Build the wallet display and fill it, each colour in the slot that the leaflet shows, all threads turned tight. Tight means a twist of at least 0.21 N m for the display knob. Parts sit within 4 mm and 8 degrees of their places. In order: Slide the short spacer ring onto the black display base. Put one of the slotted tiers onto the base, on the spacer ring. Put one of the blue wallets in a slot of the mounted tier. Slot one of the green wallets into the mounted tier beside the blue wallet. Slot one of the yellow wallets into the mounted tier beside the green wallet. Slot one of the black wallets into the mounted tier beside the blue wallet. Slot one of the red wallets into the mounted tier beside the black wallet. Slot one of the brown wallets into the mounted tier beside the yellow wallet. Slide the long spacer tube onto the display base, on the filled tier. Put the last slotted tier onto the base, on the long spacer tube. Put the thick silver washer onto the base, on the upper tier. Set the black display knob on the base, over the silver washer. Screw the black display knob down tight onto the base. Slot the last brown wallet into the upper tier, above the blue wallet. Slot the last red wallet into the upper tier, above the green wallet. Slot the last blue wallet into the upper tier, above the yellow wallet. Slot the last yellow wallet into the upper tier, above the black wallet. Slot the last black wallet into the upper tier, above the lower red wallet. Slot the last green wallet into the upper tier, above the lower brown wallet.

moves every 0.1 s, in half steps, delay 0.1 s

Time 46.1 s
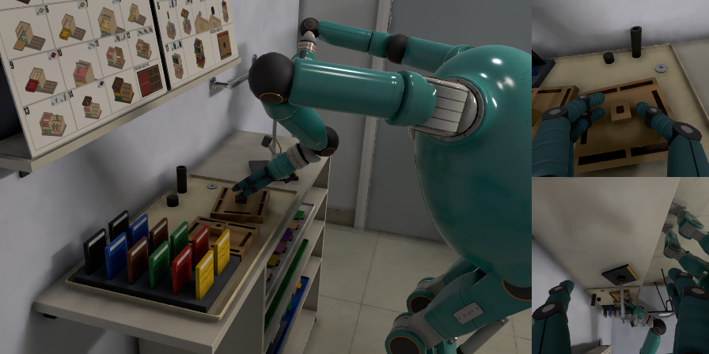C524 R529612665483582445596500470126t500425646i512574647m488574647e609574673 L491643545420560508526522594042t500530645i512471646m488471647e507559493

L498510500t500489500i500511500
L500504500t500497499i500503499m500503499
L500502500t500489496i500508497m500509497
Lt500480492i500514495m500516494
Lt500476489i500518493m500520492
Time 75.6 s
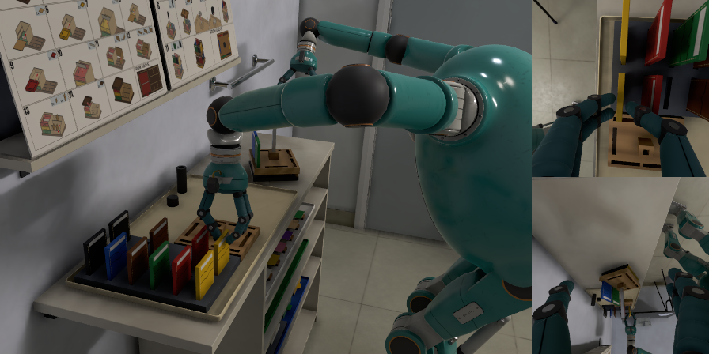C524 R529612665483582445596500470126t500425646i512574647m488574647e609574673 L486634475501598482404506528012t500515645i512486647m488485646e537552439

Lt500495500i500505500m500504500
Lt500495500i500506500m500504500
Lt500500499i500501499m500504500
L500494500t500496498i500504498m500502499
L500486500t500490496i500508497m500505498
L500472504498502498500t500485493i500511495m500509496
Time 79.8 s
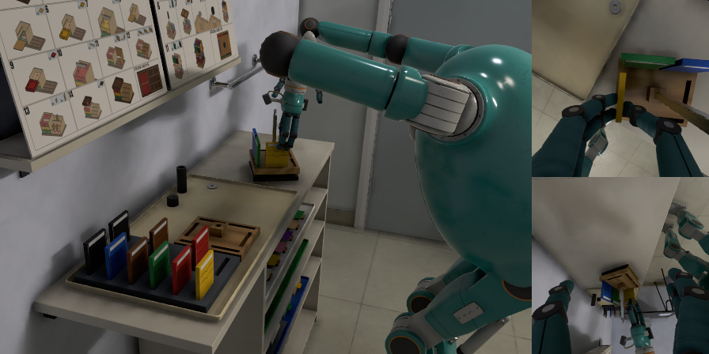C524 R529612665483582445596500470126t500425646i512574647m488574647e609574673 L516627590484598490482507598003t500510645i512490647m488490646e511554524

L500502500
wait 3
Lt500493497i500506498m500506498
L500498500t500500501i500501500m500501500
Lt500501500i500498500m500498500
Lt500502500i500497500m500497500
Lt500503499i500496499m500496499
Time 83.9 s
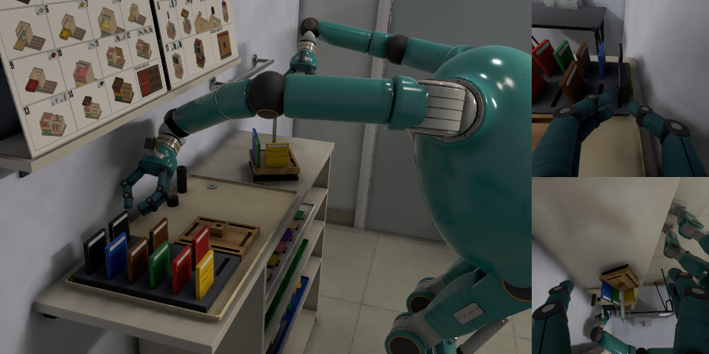C524 R529612665483582445595500470126t500425646i512574647m488574647e609574673 L435633503472555421406498533020t500519646i512482647m488483646e506571509

hold
hold
hold
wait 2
L492504478500500498500e500496494
L483508454500502496500
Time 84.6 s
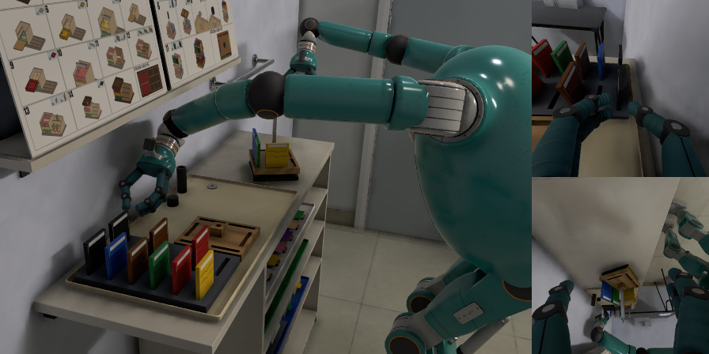C524 R529612665483582445596500470126t500425646i512574647m488574647e609574673 L434634503471555421406498533020t500519646i512482647m488483646e506571508

L481510444500502496500
L483514450t500496500i500504500m500503500
L489510464t500495500i500505500m500504500
L494506480t500495500i500505500m500504500
L496502492t500495500i500505500m500504500
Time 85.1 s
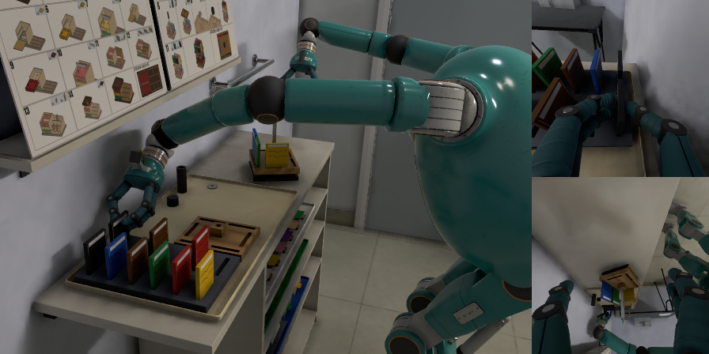C524 R529612665483582445596500470126t500425646i512574647m488574647e609574673 L430636490472555421406500533013t500515646i512485647m488485646e505572503

Lt500495500i500505500m500504500
Lt500495500i500505500m500504500
Lt500500499i500501500m500505500
L500494500t500496498i500504498m500502499
L500486500t500490495i500508496m500506497
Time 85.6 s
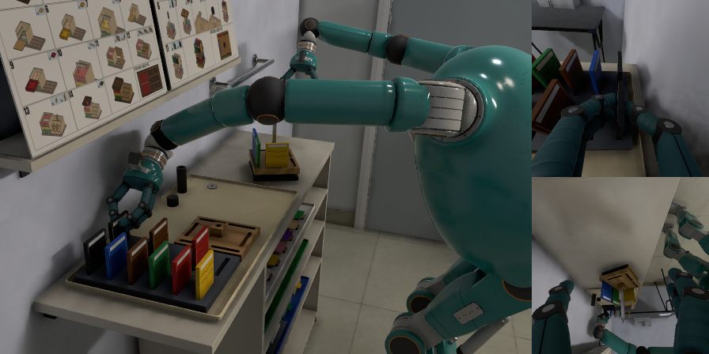C524 R529612665483582445596500470126t500425646i512574647m488574647e609574673 L430636490472555421406500533006t500512646i512489647m488489647e505572503

L502474502498500500500t500484493i500511495m500509496
L508466510494502498500t500484493m500510496
L521474540486508494500t500485493i500511495
L534486573478514490500m500510495
L542490601476520491500
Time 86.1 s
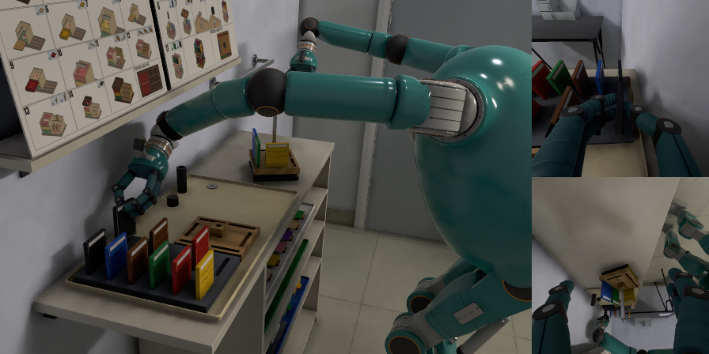C524 R529611665483582445596500470126t500425646i512574647m488574647e609574673 L433630495470550419407505537003t500510645i512490646m488490646e505568503

L542488613480522496500
L540486617486522498500
L538484617490522500500
L536480617494522502500
L538476617498522504500
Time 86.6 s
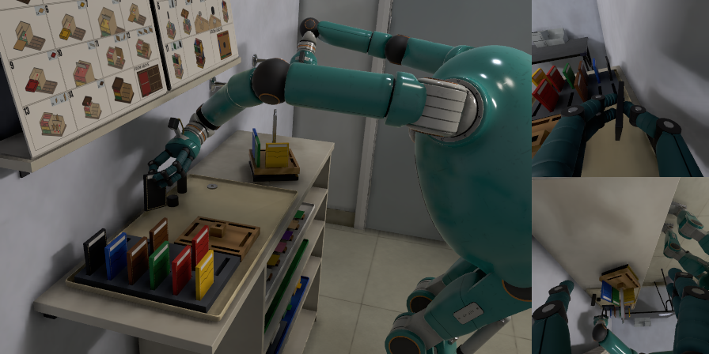C524 R529612665483582445596500470126t500425646i512574647m488574647e609574673 L443626526455539420417514554003t500509645i512490646m488490646e508567519

L538474615500522504500
L540474613502522506500
L542472613506524506500
L544470613506524506500e531476555
L546468609508524506500
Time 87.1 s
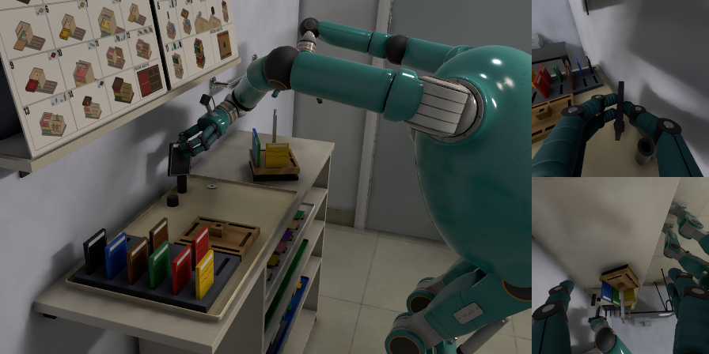C524 R529612665483582445596500470126t500425646i512574647m488574647e609574673 L453618558436538433430509571003t500509645i512490646m488490646e514563534

L550470607508524506500
L554470605508526506500
L558470603510526504500
L562472603512526504500
L566474599510526504500
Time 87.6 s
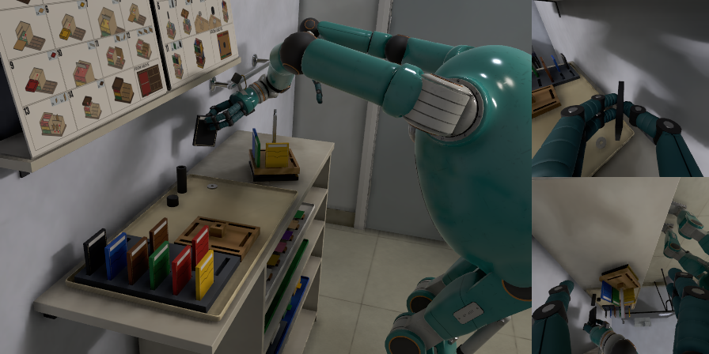C524 R529612665483582445596500470126t500425646i512574647m488574647e609574673 L467610588421539453449499586003t500509645i512490646m488489646e522557548

L570476597510526504500
L574480594510528502500
L580486590510528500500
L586492584508526498500
L592508576506526494500
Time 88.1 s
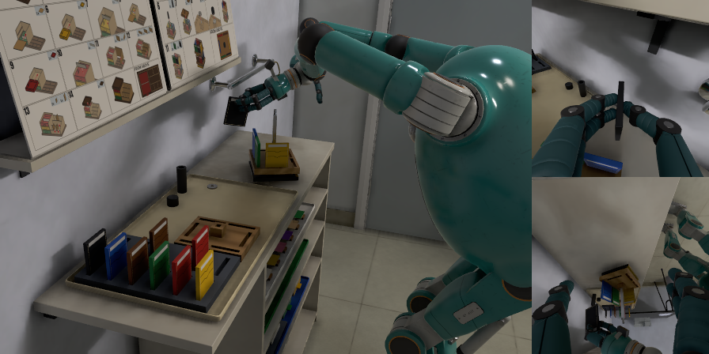C524 R529612665483582445596500470126t500425646i512574647m488574647e609574673 L487605615411540478472490596003t500509645i512490646m488489646e533553558

L595526562502524490500
L581556528494516484500
L560578495486508480500
L532578479484500482500
L512562476488496488500
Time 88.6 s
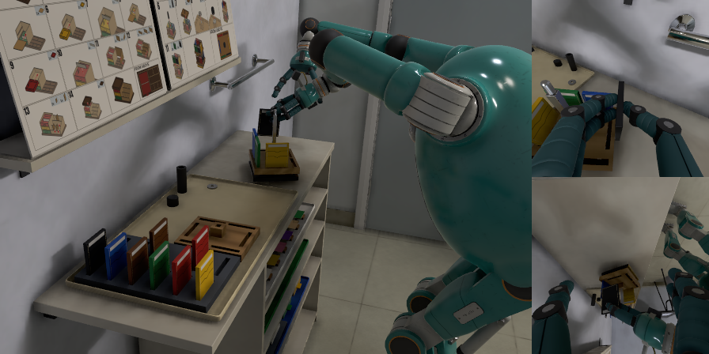C524 R529612665483582445596500470126t500425646i512574647m488574647e609574673 L508618624415551489486497599003t500509645i512490646m488489646e540557565

L502536482
L500512492498498498500
L500500500
hold
hold
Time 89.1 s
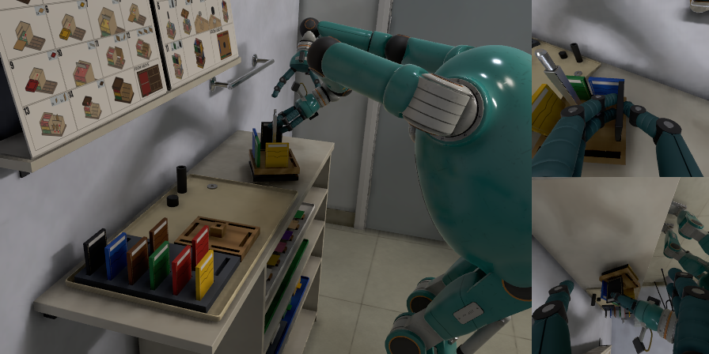C524 R529612665483582445596500470126t500425646i512574647m488574647e609574673 L509625621417554485483502599003t500509645i512490646m488489646e539562565

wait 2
L498496500502502498500
L496494500
L496498500502500498500
L500504500
L500510500
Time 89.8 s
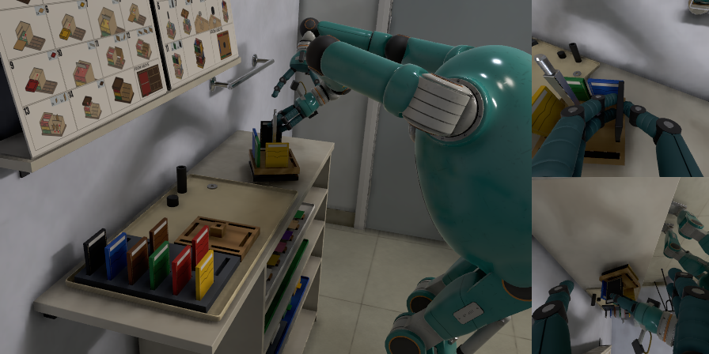C524 R529612665483582445596500470126t500425646i512574647m488574647e609574673 L509624621418555486484501599003t500509645i512490646m488489646e538561564

L500514500
L500516500
L500514500
L500510500
L500506500
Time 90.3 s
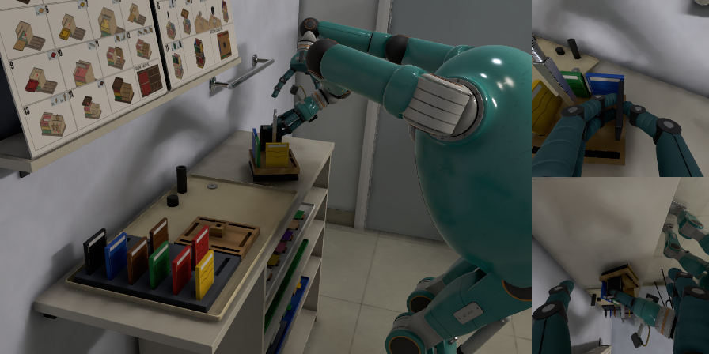C524 R529612665483582445596500470126t500425646i512574647m488574647e609574673 L509628621418556486484501599003t500509645i512490646m488489646e538563565

hold
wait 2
Lt500493497i500506498m500506498
L500498500t500501500i500501500m500501500
Lt500502500i500499500m500498500
Lt500502500i500497500m500497500
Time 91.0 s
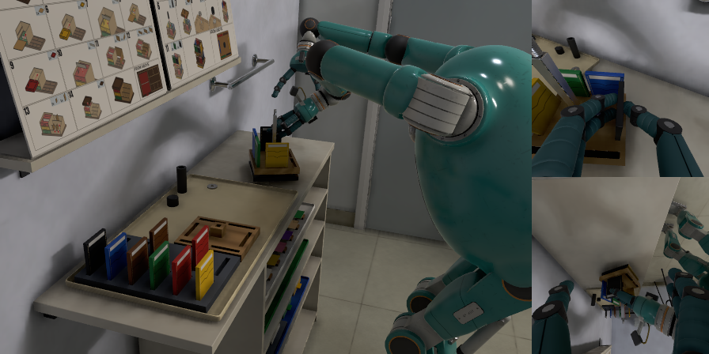C524 R529612665483582445596500470126t500425646i512574647m488574647e609574673 L509628621418556486484501599005t500511645i512489647m488489646e538563565

Lt500503500i500496500m500496500
Lt500506500i500494500m500494500
Lt500506500m500496500
hold
hold
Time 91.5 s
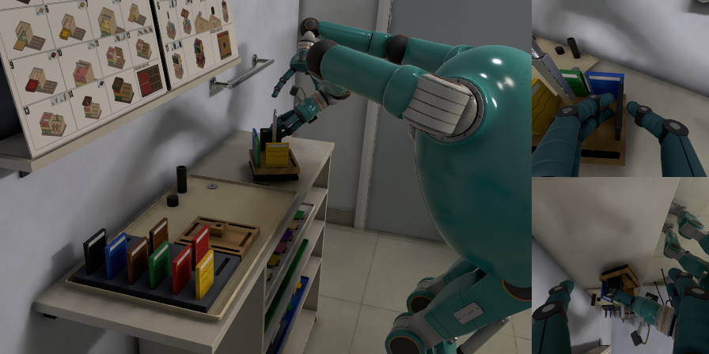C524 R529612665483582445596500470126t500425646i512574647m488574647e609574673 L509628621418556486484501599018t500518645i512483647m488483646e538563565

hold
hold
hold
L500486500
L500462500
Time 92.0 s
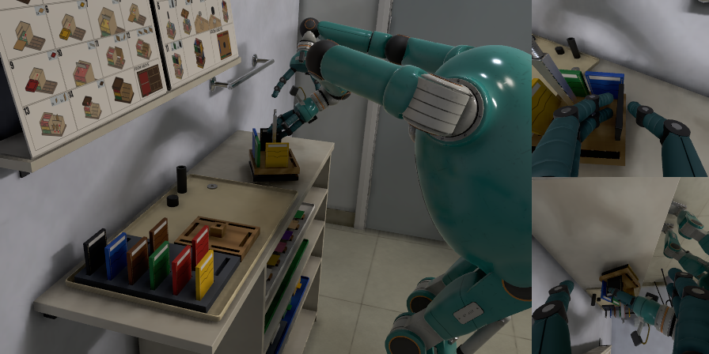C524 R529612665483582445596500470126t500425646i512574647m488574647e609574673 L509628621418556486484501599019t500519645i512482647m488483646e538563565

L498444500
L496436500502498500500
L480430488504490492500
L455420469508480480500
L433420447513474468500
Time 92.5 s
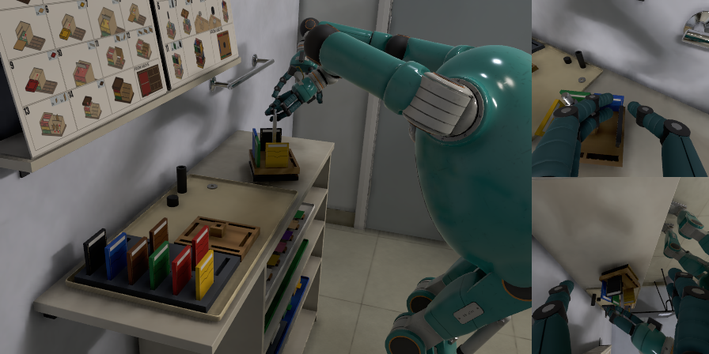C524 R529612665483582445596500470126t500425646i512574647m488574647e609574673 L506611619421559484479499598019t500519645i512482647m488483646e536554561

L424434424513470462500
L422452406513470458500
L428472392513472458500e436480395
L436490383511476460500e442488387
L449504379511478462500
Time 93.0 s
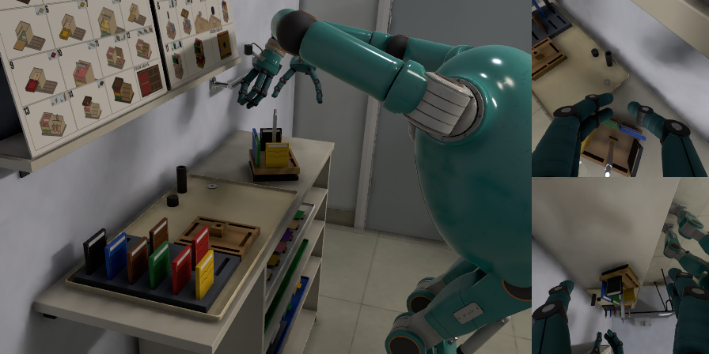C524 R529612665483582445595500470126t500425646i512574647m488574647e609574673 L487598595454585476453499588019t500519645i512482647m488483646e520545538

L459514375511480466500
L469520373509482470500
L479524372509482472500
L485524372511482474500
L489524370512480478500
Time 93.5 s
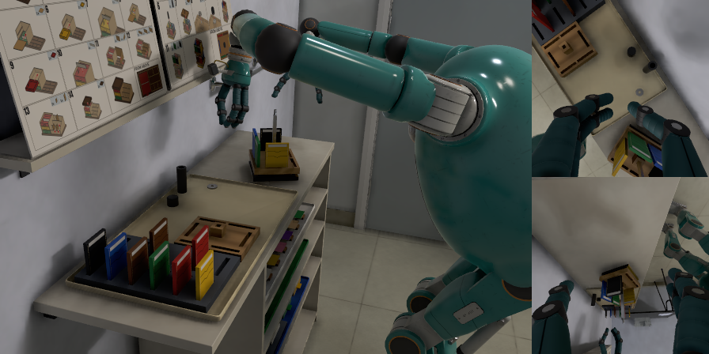C524 R529612665483582445595500470126t500425646i512574647m488574647e609574673 L479604560485597480439507579019t500519645i512482647m488483646e509547504

L491522370512480482500
L489522370512478486500e526506381
L485522372512474490500
L483524372512472494500
L481528370510472496500
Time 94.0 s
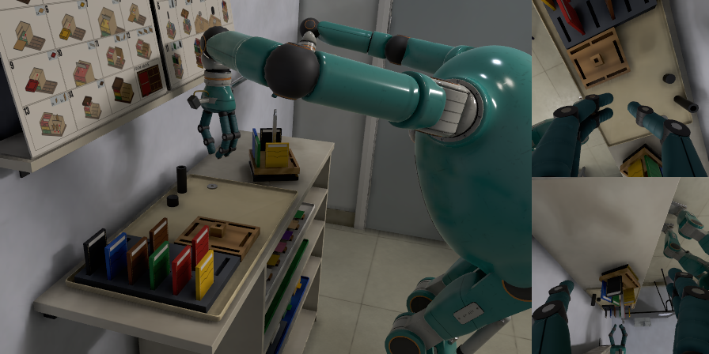C524 R529612665483582445596500470126t500425646i512574647m488574647e609574673 L477610525501600492424506565019t500519645i512482647m488483646e514550470

L481532372508470498500
L483536376506470498500
L487540378504470498500
L493544378500470498500
L498544392498474498500
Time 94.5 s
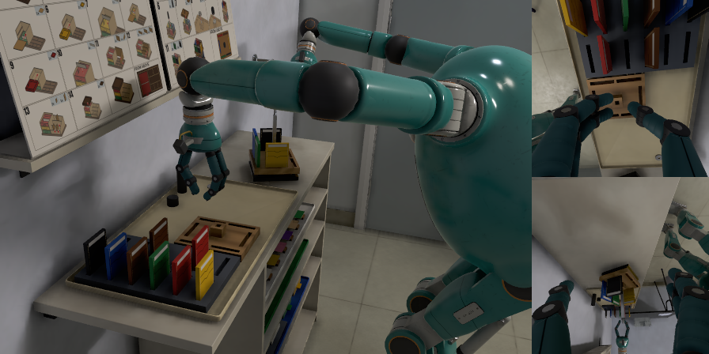C524 R529612665483582445595500470126t500425646i512574647m488574647e609574673 L473620490505600499409505541019t500519645i512482647m488483646e527553448

L502540418498480500500
L503528448498488500500
L502512478
hold
hold
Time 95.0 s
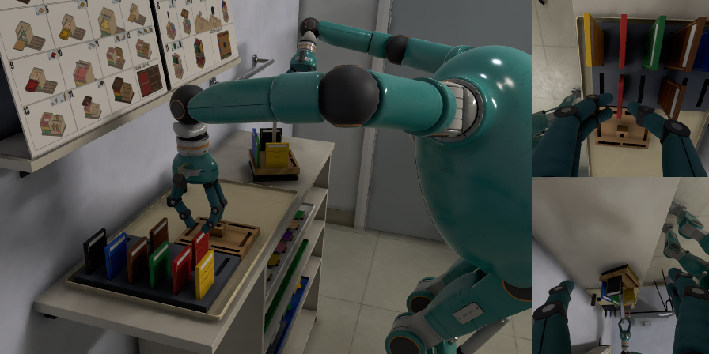C524 R529612665483582445595500470126t500425646i512574647m488574647e609574673 L473627475505600498405506530019t500519645i512482647m488483646e534553441

hold
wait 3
L500524500496498500500
L502544500t500496500i500505500m500503500
L502536500496500500500t500495500i500506500m500504500
L500516500t500495500i500506500m500504500
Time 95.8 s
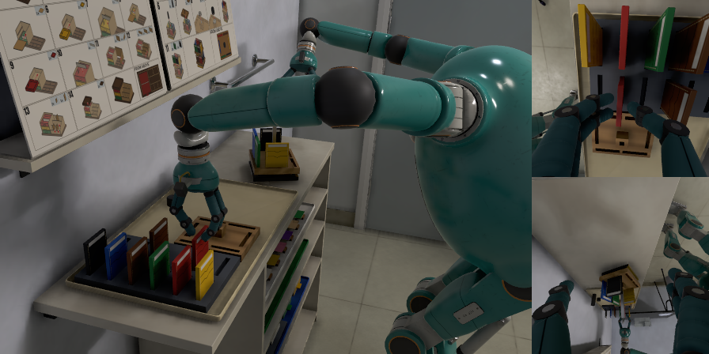C524 R529612665483582445596500470126t500425646i512574647m488574647e609574673 L474633475506600496404507529016t500517645i512484647m488484646e533554442

L500504502500500500500t500495500i500506499m500504500
Lt500495500i500506499m500504500
Lt500495500i500505500m500504500
L500498498t500501500i500500499m500504500
L500494500t500497499i500503499m500501500
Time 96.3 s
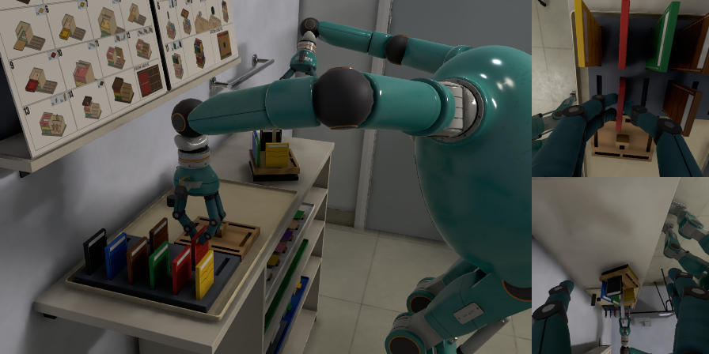C524 R529612665483582445596500470126t500425646i512574647m488574647e609574673 L474634475506600496404507529005t500512646i512490647m488489647e532554442

L500488500t500491496i500507497m500505498
L500474504t500485493i500511496m500508496
L500460514502502500500t500484492i500512495m500511495
L499454546506506498500i500512495
L500452576508510496500t500485493
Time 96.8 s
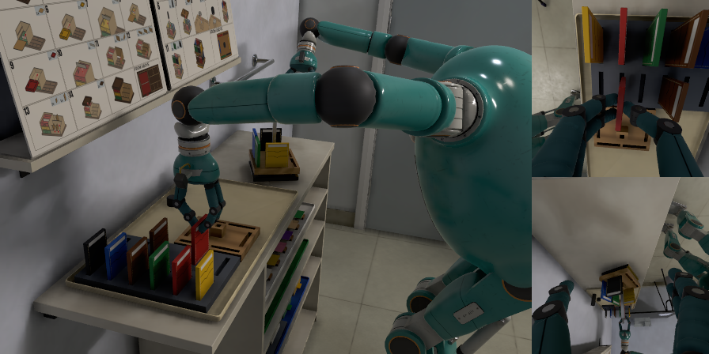C524 R529612665483582445596500470126t500425646i512574647m488574647e609574673 L474627477506600497405506530003t500510645i512491647m488490646e533554442

L506454602508514494500e467494535
L516458614508514490500e461492545
L528464619506512486500e457496553
L538474619502508482500e455500561
L546482617498506480500e455498569
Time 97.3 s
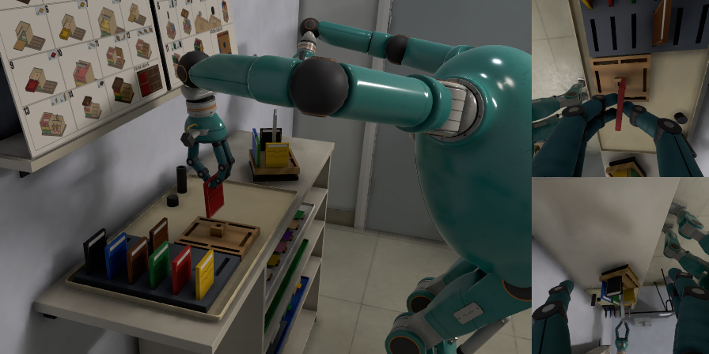C524 R529612665483582445595500470126t500425646i512574647m488574647e609574673 L478616507514599503410512541003t500510645i512491647m488490646e524552452

L552490615496502478500
L558492615492496478500
L560492613490494480500
L560486613490492484500
L558480613490490490500e476492594
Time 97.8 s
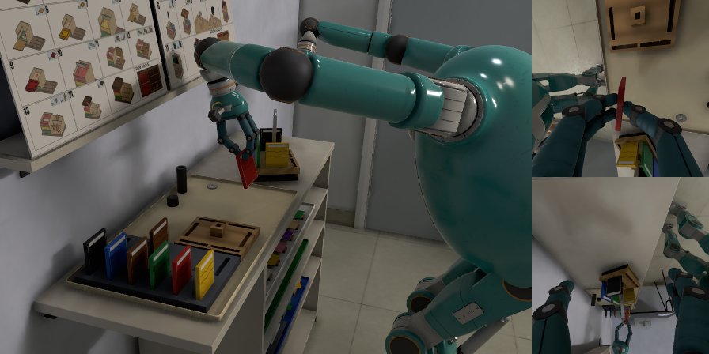C524 R529612665483582445596500470126t500425646i512574647m488574647e609574673 L493613538533594497413532538003t500510645i512491647m488490646e512553473

L556472613492488494500e486484590
L556468611494488498500
L554468609496488504500
L552466609498486508500
L552472609498484508500
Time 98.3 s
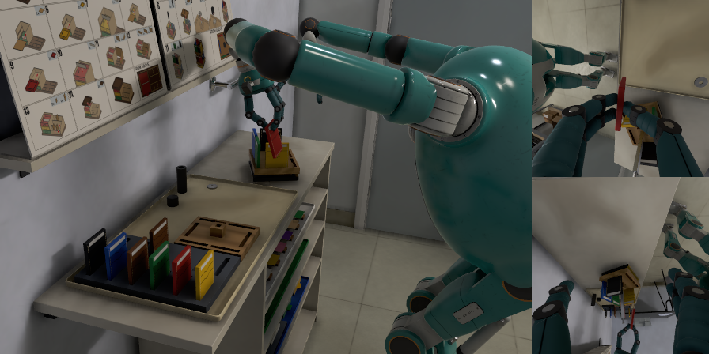C524 R529612665483582445596500470126t500425646i512574647m488574647e609574673 L508605569535594494410535526003t500510645i512491647m488490646e508550499

L552480607498484510500
L548490603500482514500e522478584
L542504599500478516500e526482581
L532520593502476518500e526492579
L524536587502476518500
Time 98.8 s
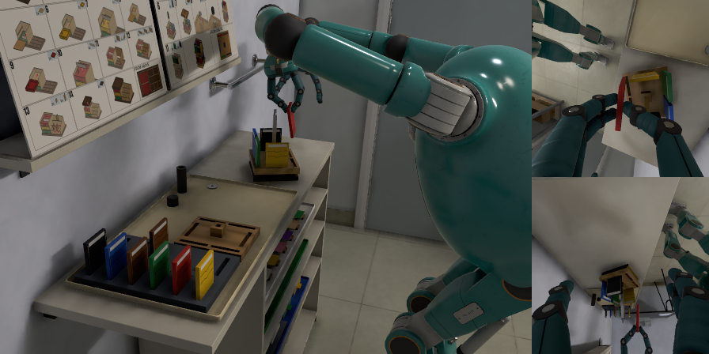C524 R529611665483582445596500470126t500425646i512574647m488574647e609574673 L520602597524597497403524509003t500510645i512491647m488490646e513545523

L514552576502474518500
L507562566502476518500
L499566546500480514500
L495562528500486510500
L494538512502492506500
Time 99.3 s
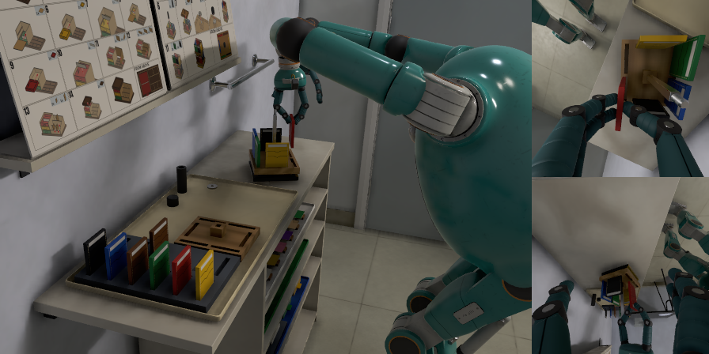C524 R529612665483582445596500470126t500425646i512574647m488574647e609574673 L522618615509600500401509488003t500510645i512491647m488490646e520549540

hold
hold
hold
hold
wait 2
L500504500498498500500t500486494i500513495m500511495
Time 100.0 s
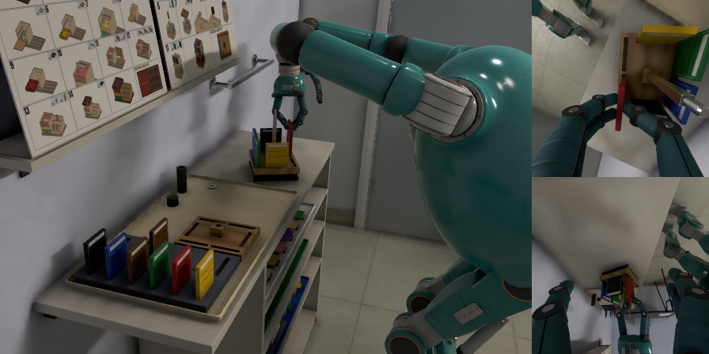C524 R529612665483582445596500470126t500425646i512574647m488574647e609574673 L521621615507600501401507486003t500510645i512491647m488490646e520551542

L500508500496498498500
L500512500496496498500
L500510500496496498500
L500508500
L500506500
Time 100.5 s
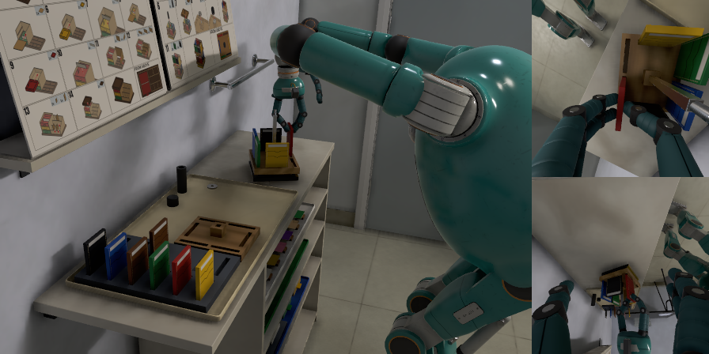C524 R529612665483582445596500470126t500425646i512574647m488574647e609574673 L521623615509600498402508483003t500510645i512491647m488490646e521552543

L500510500
L500514500
L500516500
L500514500
L502510500
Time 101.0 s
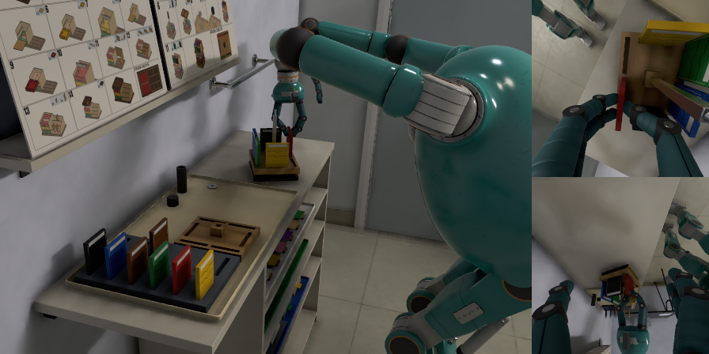C524 R529612665483582445596500470126t500425646i512574647m488574647e609574673 L521626615508600498402508483003t500510645i512491647m488490646e520554544

hold
L500502500
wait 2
Lt500489496i500509496m500508497
L500500500t500496499i500503499m500503499
Lt500501500i500499500m500499500
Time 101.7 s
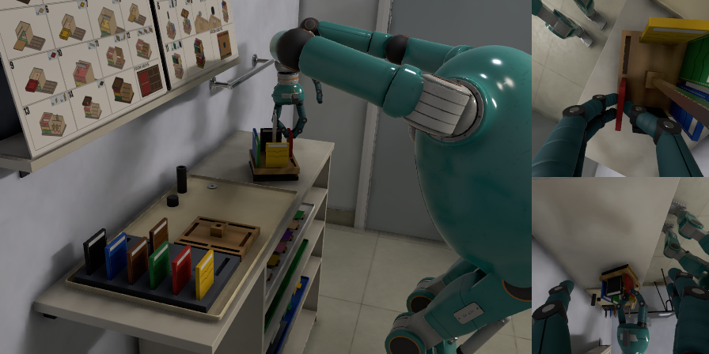C524 R529612665483582445596500470126t500425646i512574647m488574647e609574673 L521627615508600498402508483004t500511646i512490647m488489647e520554544

L500500500t500502500i500498500m500498500
Lt500503500i500497500m500497500
Lt500504500i500496500m500496500
Lt500506500i500493500m500494500
Lm500496500
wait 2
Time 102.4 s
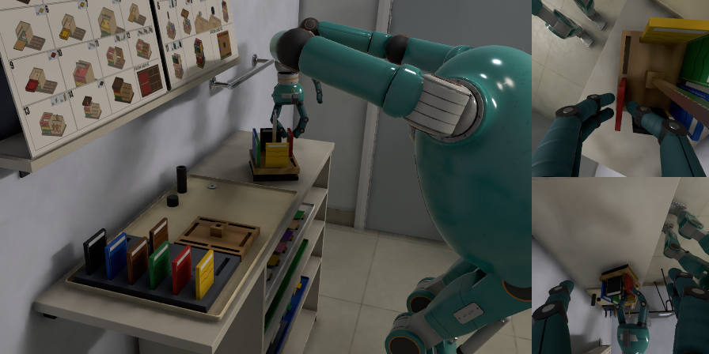C524 R529612665483582445596500470126t500425646i512574647m488574647e609574673 L521627615508600498402508483018t500518646i512483647m488483647e520554544

hold
hold
L500496500
L500474500
L498450500
L488430498506498498500
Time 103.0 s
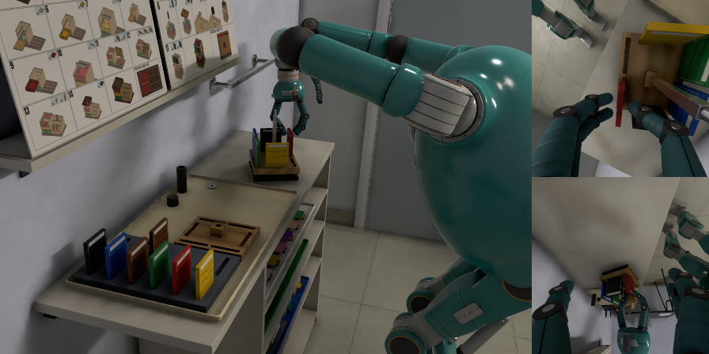C524 R529612665483582445596500470126t500425646i512574647m488574647e609574673 L521623615509600498402508483020t500519646i512482647m488482647e520553543

L474418493514498494500
L455410475522500490500
L437412455524502489500
L425432432524504491500
L422458414520508494500
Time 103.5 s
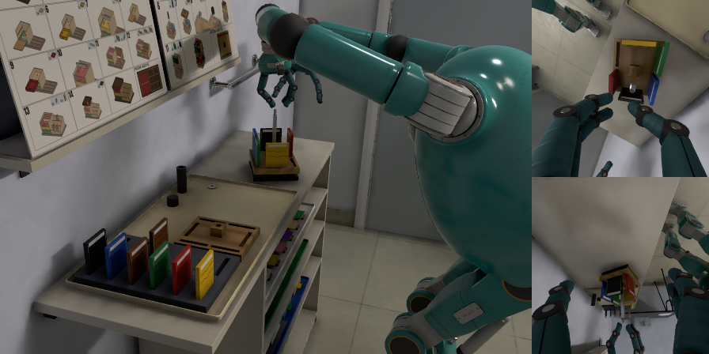C524 R529612665483582445596500470126t500425646i512574647m488574647e609574673 L510601609515598515403518485020t500519646i512482647m488482647e516545530

L424488402512512498500e476502397
L430510397506516502500
L438528393502518504500
L446538391498518506500
L452544389494520508500
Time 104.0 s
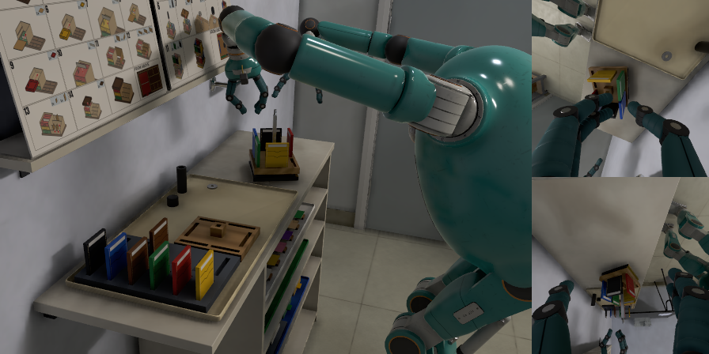C524 R529612665483582445595500470126t500425646i512574647m488574647e609574673 L491601581517596522402518500020t500519646i512482647m488482647e509547502

L456546391494522508500
L456546391494522508500
L456544389492522508500e509510436
L456540389492522508500e513508438
L452536389492520510500e515510440
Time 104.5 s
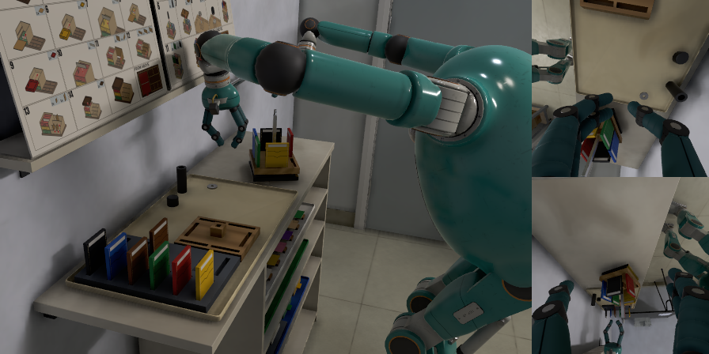C524 R529611665483582445595500470126t500425646i512574647m488574647e609574673 L480613550514598513403511520020t500519646i512482647m488482647e510552482

L450532389492518510500e517508444
L446524389494516510500
L444520387496512512500
L444518387496508512500
L446514385496502512500
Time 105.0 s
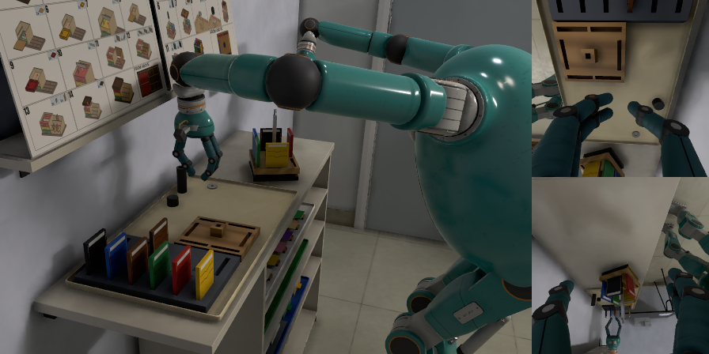C524 R529612665483582445595500470126t500425646i512574647m488574647e609574673 L465621519506600506406504533020t500519646i512482647m488482647e515554466

L450514385496498510500
L456516383496496510500
L462518387496496510500
L472518405496494506500
L481518432496494504500
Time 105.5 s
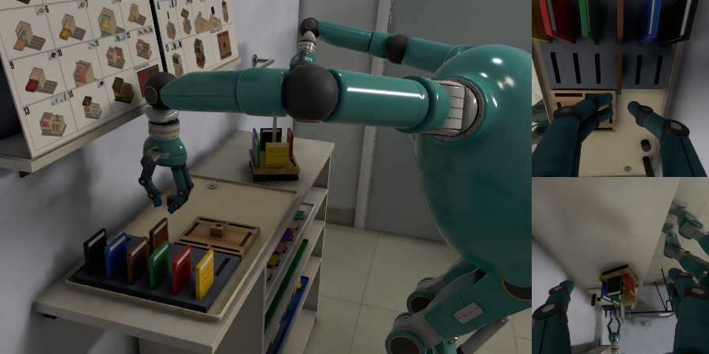C524 R529612665483582445595500470126t500425646i512574647m488574647e609574673 L454625491498600503405497532020t500519646i512482647m488482647e521556455

L493512464
hold
L500500500
hold
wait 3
L500522502498500500500
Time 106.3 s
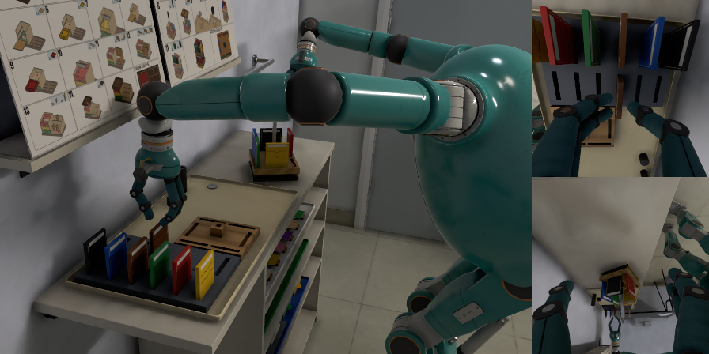C524 R529612665483582445596500470126t500425646i512574647m488574647e609574673 L452627481496600501405496529020t500519646i512482647m488482647e522557453

L498542502496498500500t500495500i500505500m500504500e492504512
L498534500496498500500t500494500i500506500m500505500
L498512500t500494500i500506500m500505500
L500504500t500494499i500507499m500505500
Lt500494500i500506500m500505500
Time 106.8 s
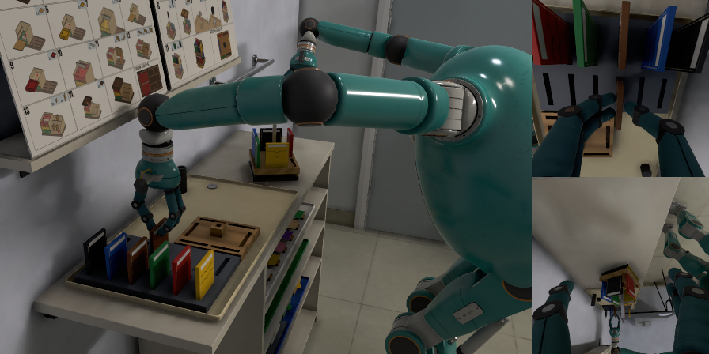C524 R529612665483582445596500470126t500425646i512574647m488574647e609574673 L452634481496600499404496529010t500513646i512487647m488487647e521558455

Lt500499500i500506500m500505500
L500500500t500496498i500503498m500503498
L500496500t500490495i500507496m500506497
L500488500t500484492i500510495m500509496
L502472504t500484492i500511495m500510495
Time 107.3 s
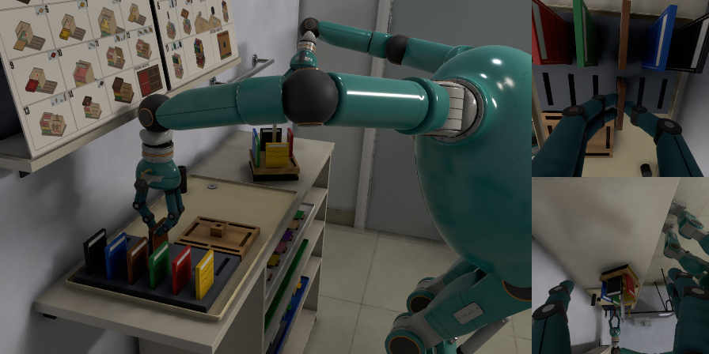C524 R529612665483582445596500470126t500425646i512574647m488574647e609574673 L452633481496600499404496529004t500511646i512490647m488490646e521558455

L506460512502500498500i500512495m500511495
L517456540504498494500
L531456569506496490500
L546460591504494486500
L558464601502494482500
